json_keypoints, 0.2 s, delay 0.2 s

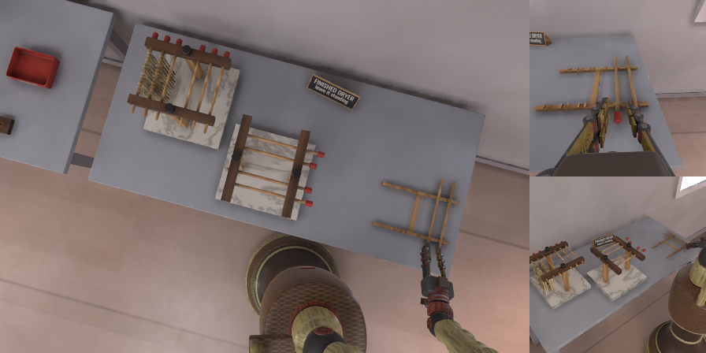R 262 -458 63, 76 -22 -62, -27 -96 0, 34. Base. Camera 447 162 1412, 7 0 -100, -1 -100 0
{"arm": {"points": [171.1, -431.7, 136.8, 269.2, -431.9, 62.6, 254.6, -483.5, 62.9]}, "base": [0.0, 0.0, 0.000]}

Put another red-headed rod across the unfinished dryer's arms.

{"arm": {"points": [172.2, -431.9, 109.8, 270.1, -432.0, 35.5, 255.5, -483.7, 35.7]}, "base": [-0.1, -0.1, 0.000]}
